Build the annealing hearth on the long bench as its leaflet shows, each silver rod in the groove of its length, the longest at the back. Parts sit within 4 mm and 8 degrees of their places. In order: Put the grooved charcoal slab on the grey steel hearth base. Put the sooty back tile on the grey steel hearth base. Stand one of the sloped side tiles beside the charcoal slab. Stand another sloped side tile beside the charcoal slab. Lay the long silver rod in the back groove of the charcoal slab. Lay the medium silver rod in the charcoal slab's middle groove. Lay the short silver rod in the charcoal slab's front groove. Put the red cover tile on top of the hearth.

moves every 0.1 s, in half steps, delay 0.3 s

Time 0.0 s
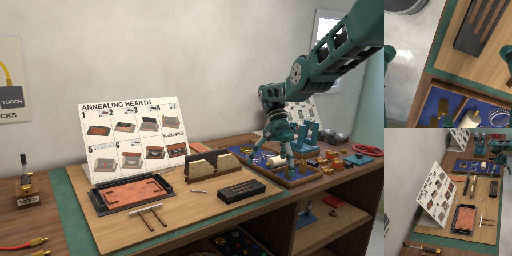C518 R573601473500600500461500592148t500416653i573542653m427542653e574519429

hold
R494500500500510500500t500506500i495497500m505497500
R486500497500526500500t500512500i490494500m510494500
R477500497500544500500t500511500i490494500m510494500
R472502494500556500500t500509500i491495500m509495500
R468502493500562500500t500506500i491495500m509495500
R466506491499566501500t500505500i497498500m503498500
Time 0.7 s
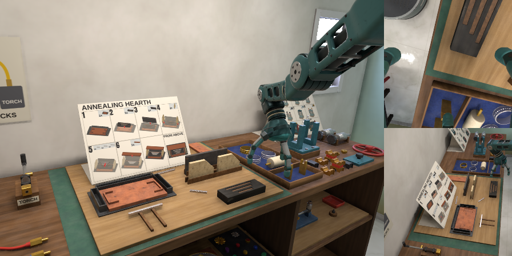C518 R570601473500600500477500597130t500427653i563537653m437537653e574517430

R465506493499568501500t500505500i497498500m503498500
R465506493501568501500t500498500i495497500m505497500
R465510493501568501500t500509501i480489499m520489499
R466512491500568500500t500501500i499499500m501499500
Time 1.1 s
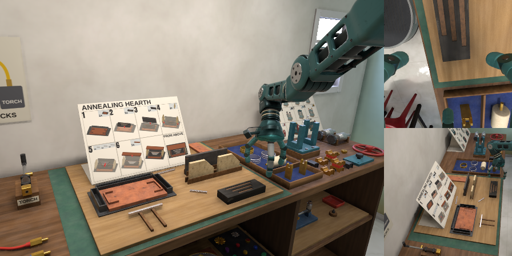C518 R563602472500600499523500597115t500434653i557533653m443533653e575520428

R466514494500568500500t500508500i495497500m505497500
R465516493501568501500t500499499i509505500m491505500
R465518493501568501500
R465518493501568501500
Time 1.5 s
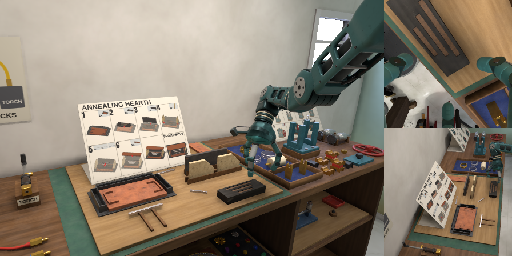C518 R556604470501600500565500576099t500438653i548528653m451528653e575529421

R465520493500566500500
R466522491500566500500
R470520493501560501500
R475518494501550501500
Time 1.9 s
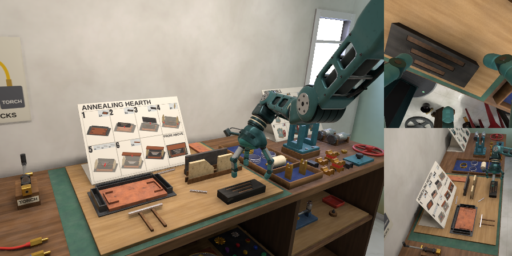C518 R549608469500600500593500537108t500438653i554531653m446531653e575537412

R483512497501532501500
hold
hold
R500500500500500500500
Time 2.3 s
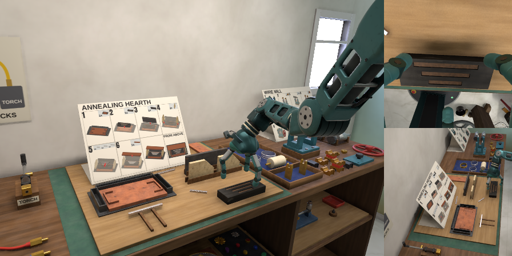C518 R543611468500600500600500502108t500438653i554531653m446531653e574541405

hold
hold
R500506497
R501516496
R501528496
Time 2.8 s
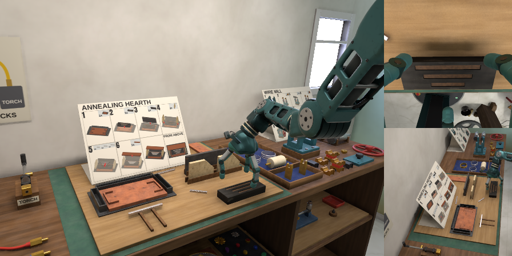C518 R543611468500600500600500501108t500438653i554531653m446531653e574542405

R501532499
R500532500
R500528500t500502500
R500522500t500509500i496497500m504497500
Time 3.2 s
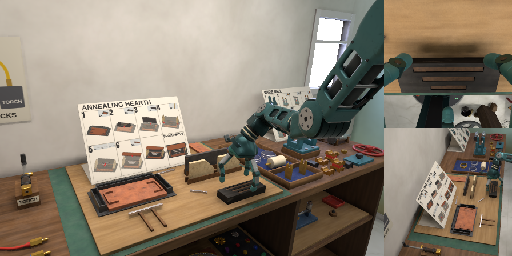C518 R543616467500600500600500501108t500438653i554531653m446531653e574541405

R500514500t500514500i491495500m509495500
R500508503t500510500i490495500m510494500
Ri490494500m510494500
R500500500t500502500i490494500m510494500
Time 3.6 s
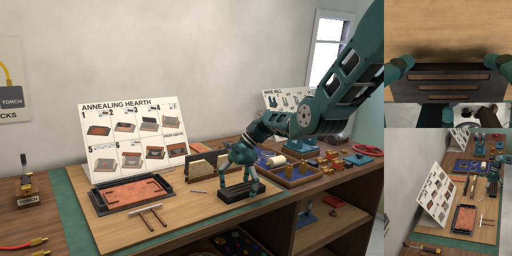C518 R543621467500600500600500501097t500446653i550529653m450529653e574540407

Rt500505500i490494500m510494500
Rt500510500i489494500m499500500
Rt500501499i498499499m502499499
Rt500505498i492495497m512493497
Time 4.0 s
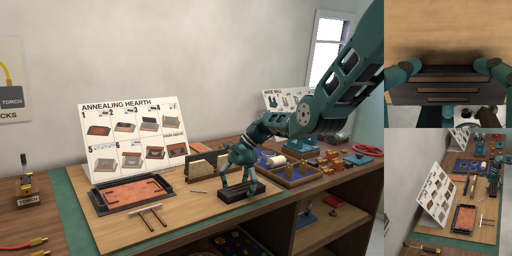C518 R543621468500600500600500501078t500452653i540523653m459524653e573540407

Rt500511497i485491495m522487495
Rt500516497i480488493m526485493
Rt500514497i482490494
hold
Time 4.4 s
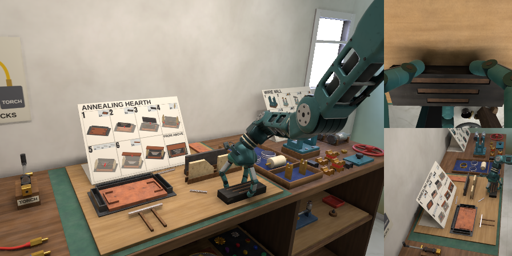C518 R543621467500600500600500501071t500457651i535520652m458525652e574540407

hold
R500496500t500507498i488493496
R500492500
R500486500
R500480500
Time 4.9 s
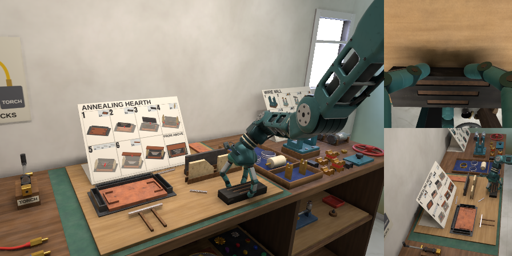C518 R543621467500600500600500501064t500463651i529517650m456526653e574540407

R500474500
R500468500
R500468500
R500470500
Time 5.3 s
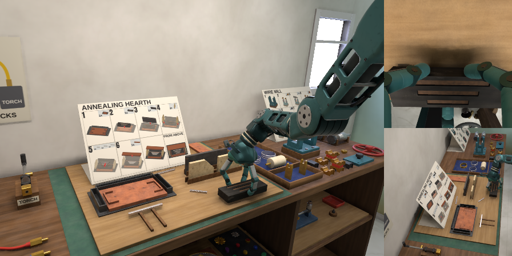C518 R543618467500600500600500501064t500463651i529517650m456526653e574541406

R501478499
R500488500
hold
hold
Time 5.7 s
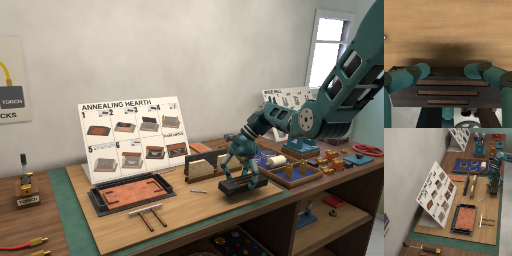C518 R543612467500600500600500501064t500463651i529517650m456526653e574542404

hold
R496498499
R478496486
R455494471500502500500
R433492457501504501500
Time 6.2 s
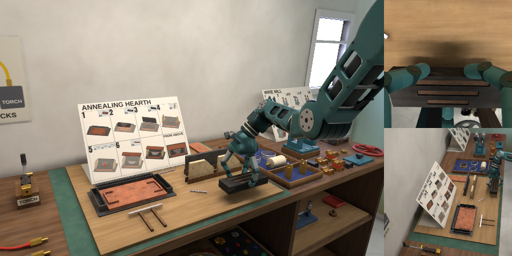C518 R543611467500600500600500501064t500463651i529517650m456526653e574542404

R419490448501504501500
R409490441501504501500
R404490440501504501500
R404490440501506501500
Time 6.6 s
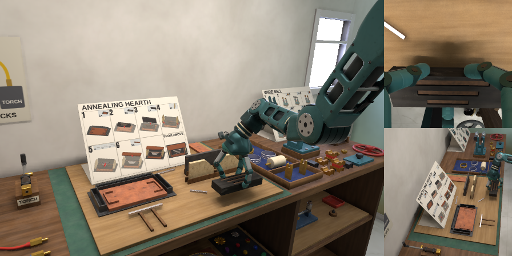C518 R533610461499600500600501500064t500463651i529517650m456526653e570545397

R403488441500506503500
R403488441501506504500
R403488441501506504500
R406490441500506503500
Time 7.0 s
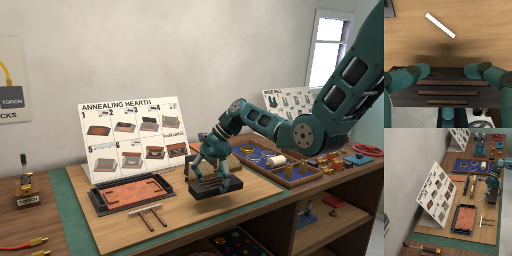C518 R513608449499600502600501496064t500463651i529517650m456526653e564547390

R413490445500506503500
R426492453500506503500
R440492461500504503500
R465494478
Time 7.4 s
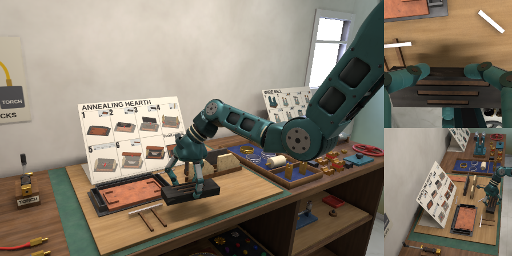C518 R494606438498600502600503492064t500463651i529517650m456526653e557546386

hold
hold
hold
hold
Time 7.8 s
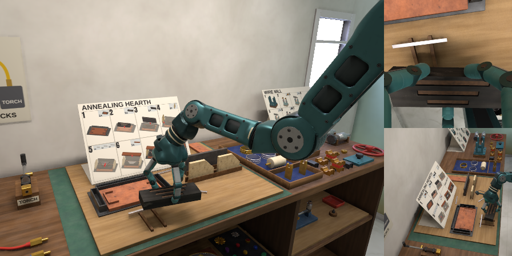C518 R483605431497600502599504489064t500463651i529517650m456526653e553545385

B501500500
B508500503
B520500508
B535500514
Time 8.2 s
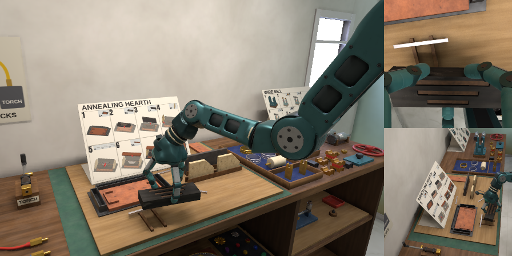C518 R483605431496600502599504489064t500463651i529517650m456526653e553545385

B548501519
B558501523
R494504505 B563501524
B564501524
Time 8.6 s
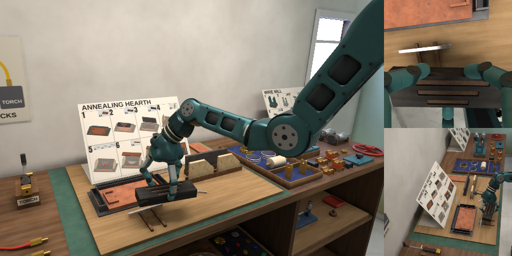C518 R478604437496600503600504492064t500463651i529517650m456526653e547545395

B560501524
B553501521
B541501516
R503498498 B527501510
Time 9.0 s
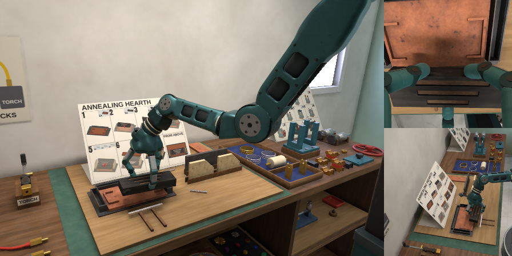C518 R460605453496600502600504499064t500463651i529517650m456526653e532545415

R505496496
R506494495501502502500
hold
R504496495
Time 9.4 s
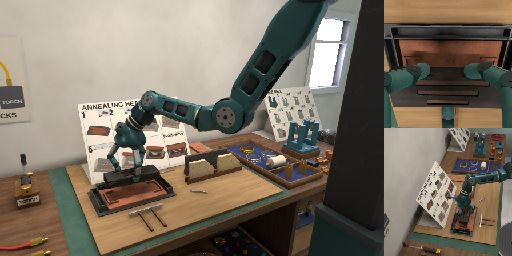C518 R449605462496600501600504503064t500463651i529517650m456526653e525545425

hold
hold
hold
hold
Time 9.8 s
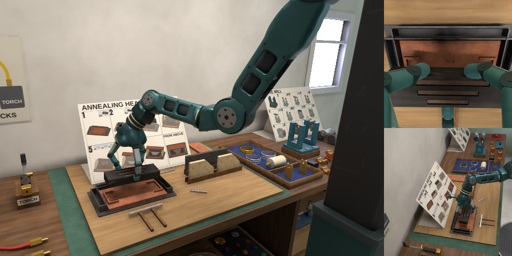C518 R450605460495600502600504502064t500463651i529517650m456526653e526546424

hold
R503526498
R500550500
R500544500
